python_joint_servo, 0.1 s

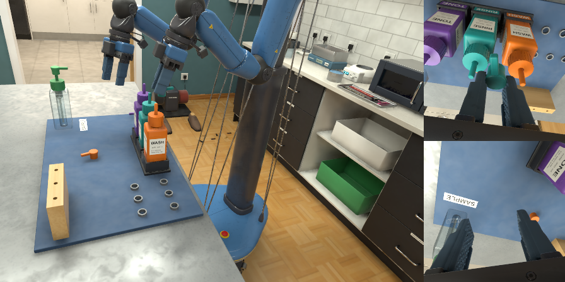R joints -20 15 103 0 -103 0, 536 -49 194, 24 9 -97, -34 94 0, 58. L joints -3 5 125 4 -111 -9, 486 185 243, 32 -7 -94, 23 97 0, 23. Torso joints 832. Base. Camera 830 881 532, -54 -68 -50, -82 57 12
right.servo_j([-0.348, 0.260, 1.794, 0.003, -1.792, 0.001])
right.gripper.move(0.058)
left.servo_j([-0.044, 0.086, 2.185, 0.061, -1.941, -0.152])
left.gripper.move(0.023)
torso.move(0.832)
base.move(0.000, 0.000, 0.000)

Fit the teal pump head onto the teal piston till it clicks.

right.servo_j([-0.350, 0.259, 1.796, 0.003, -1.793, 0.002])
left.servo_j([-0.101, 0.139, 2.129, 0.109, -1.933, -0.244])
left.gripper.move(0.014)
